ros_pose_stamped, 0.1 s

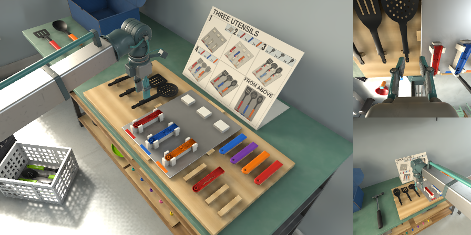R 841 89 105, 0 0 -100, -2 -100 0, 36. Base. Camera 433 -600 776, 44 54 -71, 77 -63 0
pose: {position: {x: 0.8411, y: 0.0892, z: 0.1055}, orientation: {x: 1.000, y: -0.010, z: 0.001, w: 0.001}}
gripper: {position: 0.0355}
base: {forward: 0.0000, left: 0.0000, turn_left: 0.000}

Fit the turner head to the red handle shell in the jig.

pose: {position: {x: 0.8722, y: 0.1542, z: 0.1025}, orientation: {x: 1.000, y: -0.017, z: 0.002, w: 0.001}}
base: {forward: -0.0001, left: 0.0000, turn_left: 0.000}
